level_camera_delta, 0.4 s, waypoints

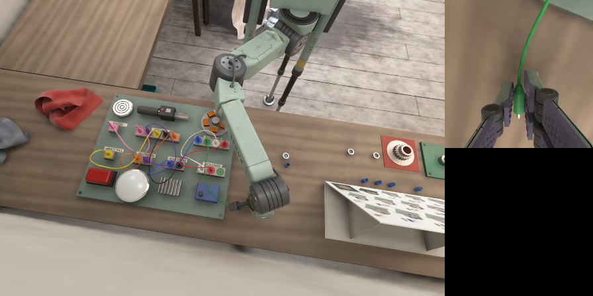R 129 728 73, 3 100 0, -18 0 98, 11. Base. Camera 772, 4 94 35, 100 -4 0

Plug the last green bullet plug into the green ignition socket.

R475383519466466512498 B500500500
